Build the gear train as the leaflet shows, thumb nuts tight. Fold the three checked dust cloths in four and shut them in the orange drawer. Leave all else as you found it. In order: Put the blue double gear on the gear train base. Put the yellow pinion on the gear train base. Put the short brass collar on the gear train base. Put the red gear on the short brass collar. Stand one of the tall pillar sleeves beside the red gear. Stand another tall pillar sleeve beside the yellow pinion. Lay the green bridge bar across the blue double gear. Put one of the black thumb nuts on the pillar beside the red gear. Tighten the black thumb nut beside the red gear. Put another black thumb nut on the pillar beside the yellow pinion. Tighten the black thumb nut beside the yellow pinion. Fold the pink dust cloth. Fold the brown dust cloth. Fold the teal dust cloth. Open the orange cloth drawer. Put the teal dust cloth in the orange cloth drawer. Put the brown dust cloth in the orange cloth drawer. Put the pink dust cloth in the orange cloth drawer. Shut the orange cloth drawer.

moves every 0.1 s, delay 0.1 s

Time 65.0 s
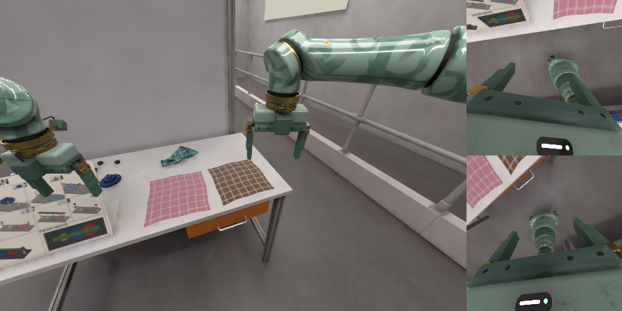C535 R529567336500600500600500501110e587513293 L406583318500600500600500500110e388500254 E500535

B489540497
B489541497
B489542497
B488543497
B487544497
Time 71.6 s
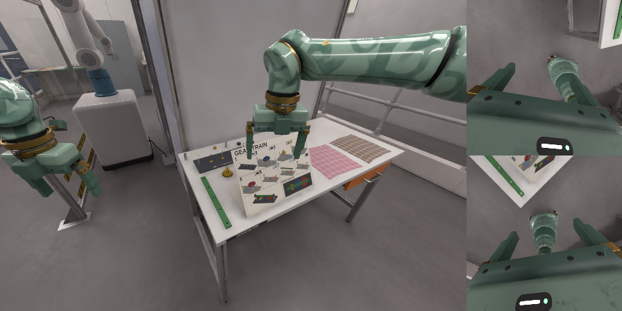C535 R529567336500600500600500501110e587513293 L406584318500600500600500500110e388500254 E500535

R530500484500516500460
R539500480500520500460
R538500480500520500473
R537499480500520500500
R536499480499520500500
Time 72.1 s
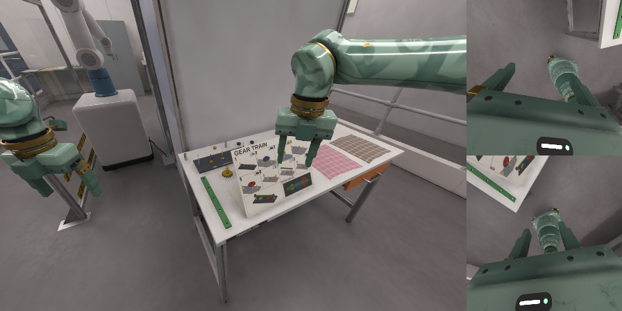C535 R544567328500600501596500472050e605513284 L406583318500600500600500500110e388500254 E500535

R537500480499520500500
R538500481499520500500
R538500480499520500500
R537499480500520499500
R537500480500520499500
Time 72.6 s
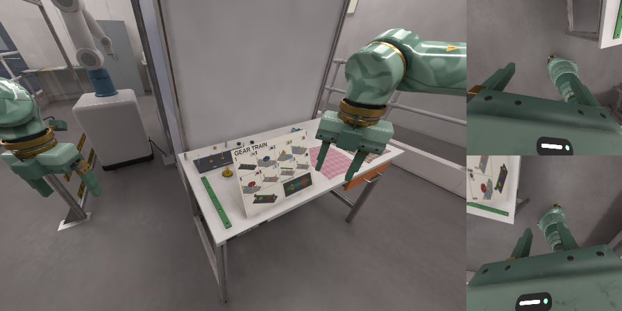C535 R564567318500600500580501440050e621517271 L406583318500600500600500500110e388500254 E500535

R537499481499520499500
R538499481499520500500
R538500480499520500500
R538500480500520499500
R537500480500520499500
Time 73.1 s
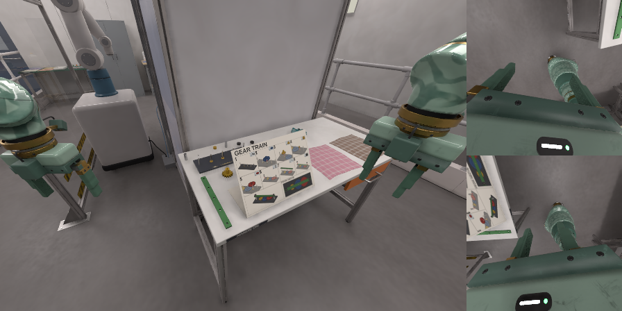C535 R583567309500600500553500415050e634524255 L406583318500600500600500500110e388500254 E500535

R537499480499520499500
R538500481499520499500
R538500481499520499500
R538500481499520499500
R537499480499520499500
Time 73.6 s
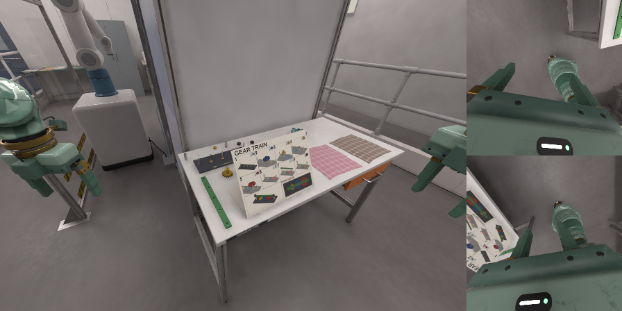C535 R603567299500600500520500402050e641535240 L406583318500600500600500500110e388500254 E500535

R536499481500520499500
R533500483500518499500
R529500485499515499500
R524500487499513499500
R514500492499508499500
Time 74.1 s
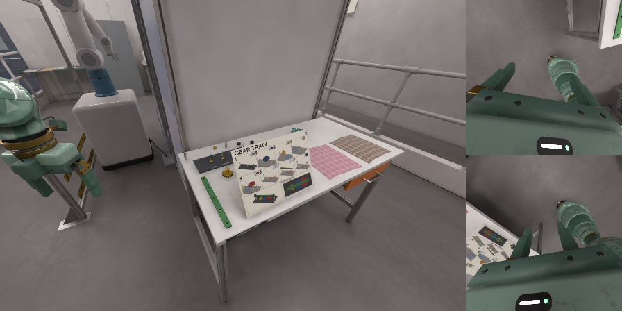C535 R619567290500600500488500401050e643547230 L406583318500600500600500500110e388500254 E500535

hold
R501499500
hold
hold
hold
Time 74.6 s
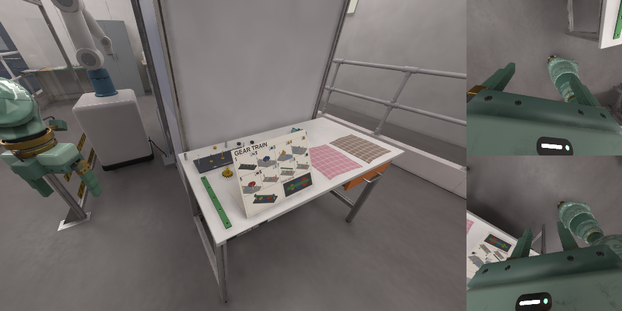C535 R622567289500600500484500401050e643547229 L406584318500600500600500500110e388500254 E500535

B502505500
B506513499
B510521498
B514529498
B518537497
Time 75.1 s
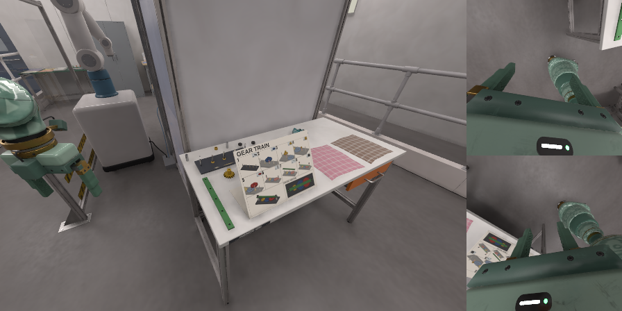C535 R622567289500600500484500401050e641547231 L406583318499600500600501500110e386500255 E500535

B521544496
B524550496
B526556496
B528560495
B530563495
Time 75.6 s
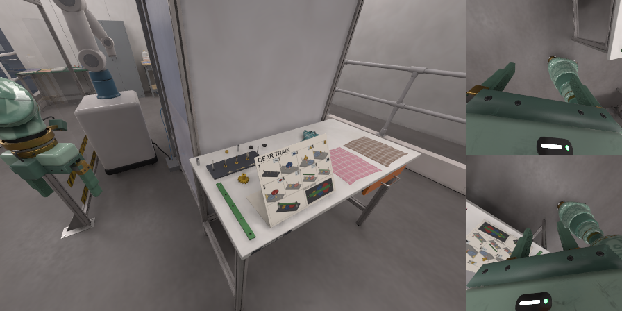C535 R622567289500600500484500401050e639547231 L406583318499600500600501500110e384500256 E500535

B531565495
B531566495
B531565495
B530563495
B528560495
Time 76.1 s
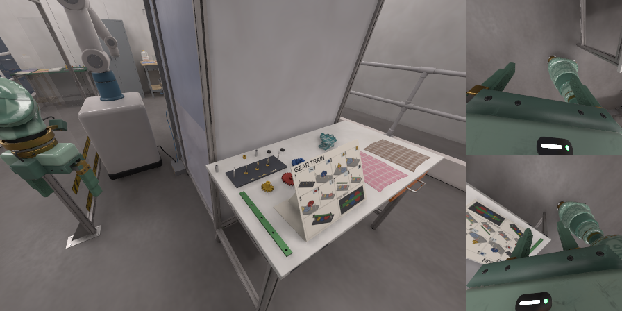C535 R622567289500600500484500401050e640547231 L406584318500600500600500500110e385500256 E500535

B526556496
B524550496
B521544497
B518538497
B515530498
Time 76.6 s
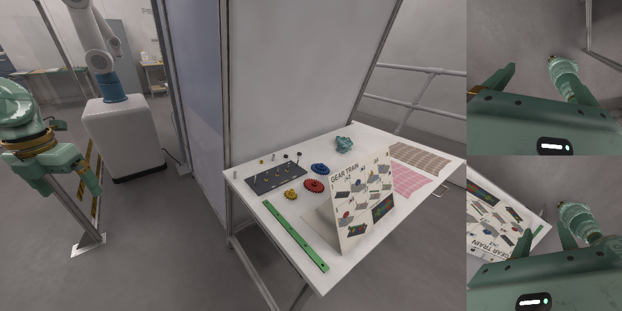C535 R622567289501600500484500401050e642547230 L406584318500600500600500500110e387500255 E500535

B511522498
B506513499
hold
B501502500
B503502500
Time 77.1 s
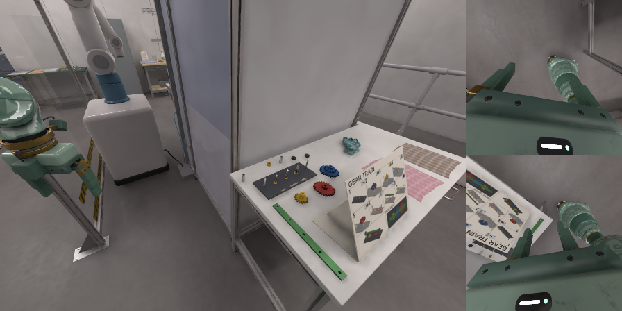C535 R622567289501600500484500401050e643547230 L406584318500600500600500500110e388500254 E500535

B506503499
B508504499
B510506499
B511507499
B513508498
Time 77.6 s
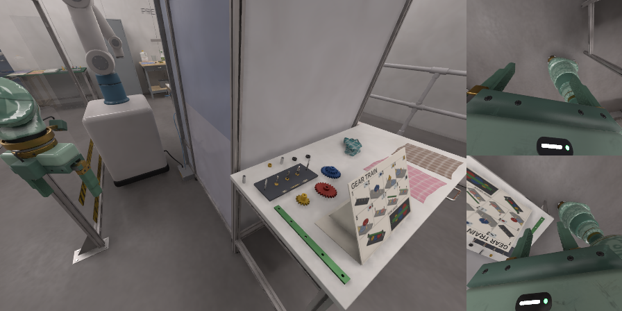C535 R622567289500600500484500401050e642547230 L406583318500600500600500500110e387500255 E500535

B516510498
B518511498
B520512498
B522513497
B523514497
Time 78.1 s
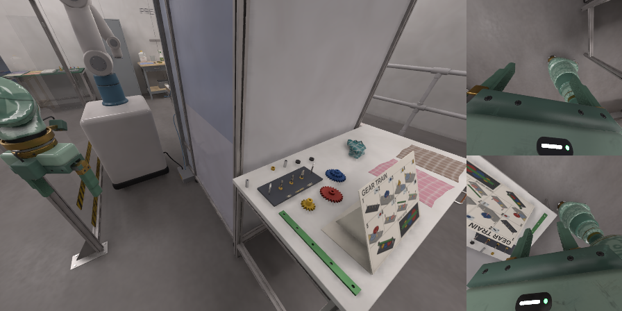C535 R622567289500600500484500401050e642547231 L406583318500600500600500500110e387500255 E500535

B525516497
B527517497
B528517497
B529518497
B530519496
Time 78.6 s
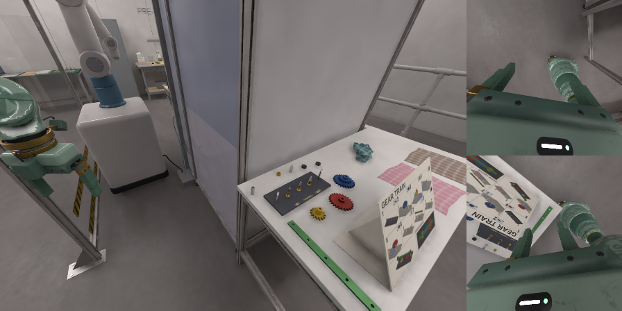C535 R622567289500600500484500401050e642547231 L406584318500600500600500500110e387500256 E500535

B531519496
B532520496
B534520496
B534521496
B535521496
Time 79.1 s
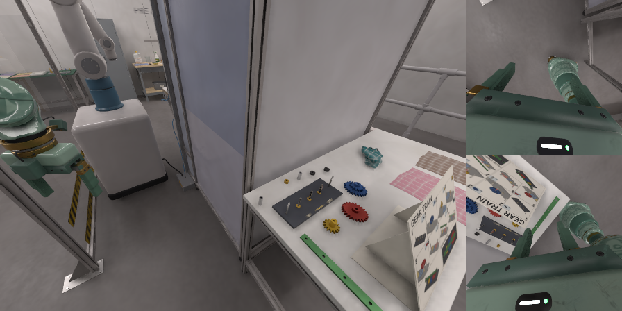C535 R622567289500600500484500401050e642547231 L406583318500600500600500500110e387500256 E500535

B535522496
B535522496
B535522496
B536522496
B536522496
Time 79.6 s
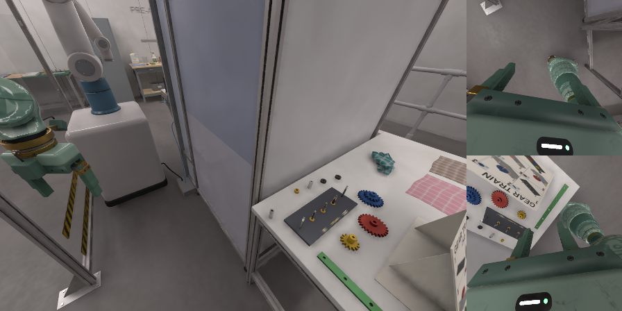C535 R622567289500600500484500401050e642547231 L406583318500600500600500500110e387500256 E500535

B536521496
B535521496
B534521495
B534521495
B533521496
